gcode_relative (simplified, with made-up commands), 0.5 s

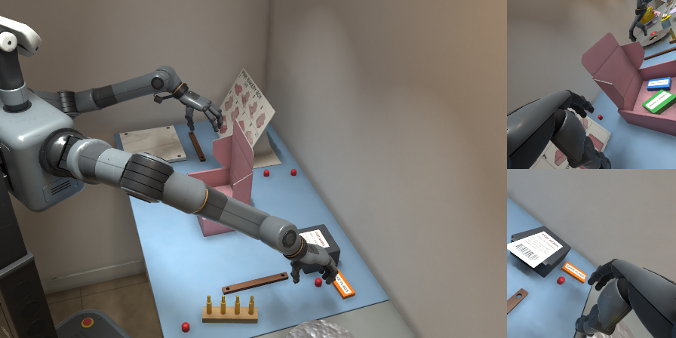R 390 -724 990, 0 -2 -100, 86 -51 1, 61, tips 17 8 124, 27 86 125, 6 86 125, -16 86 121. L 646 -64 1045, 11 -23 -97, -38 89 -26, 83, tips 16 4 123, 28 -96 125, 6 -97 124, -17 -96 121. Base. Camera -452 -1204 2059, 62 51 -60, 66 -75 4

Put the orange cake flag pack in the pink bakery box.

T1 G91 G1 X97.0 Y-22.7 Z-26.2 A-5.1 B3.1 C4.9 S61.1
T2 G91 G1 X0.0 Y0.0 Z0.0 A0.0 B0.0 C0.0 S83.6
M100 (base) -0.1 0.0 0.1
